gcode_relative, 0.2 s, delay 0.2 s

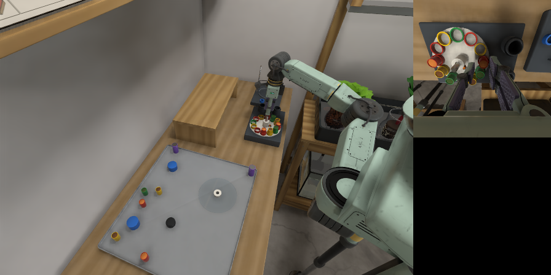R 642 -391 105, 0 0 -100, 38 -93 0, 30. Base. Camera 295 427 762, 49 -51 -71, -74 -67 -3

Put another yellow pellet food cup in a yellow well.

G91 G1 X8.8 Y51.1 Z14.9 A0.0 B-0.2 C2.1 S36.3
